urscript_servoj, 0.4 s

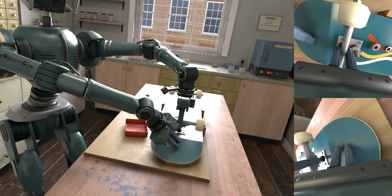R joints 87 -5 -114 45 -58 29 -148, 639 136 70, 36 60 -72, 18 -80 -57, 11. L joints 99 28 -112 59 -74 80 52, 598 234 111, -1 0 -100, -40 92 1, 16. Torso joints 418. Base. Camera 946 -550 492, -53 78 -32, 81 58 10
servoj([1.5203, -0.0813, -1.9898, 0.7800, -1.0163, 0.5031, -2.5754]) # right
rq_move(229) # right
servoj([1.7236, 0.4848, -1.9461, 1.0326, -1.2933, 1.3955, 0.9046]) # left
rq_move(219) # left
set_torso([0.418])
set_base([0.000, 0.000, 0.0000])

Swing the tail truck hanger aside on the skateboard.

servoj([1.5168, -0.0832, -1.9915, 0.7774, -1.0169, 0.5043, -2.5761]) # right
rq_move(228) # right
servoj([1.7385, 0.4858, -1.9411, 1.0312, -1.2894, 1.4135, 0.9031]) # left
rq_move(255) # left
set_base([0.000, 0.000, 0.0001])
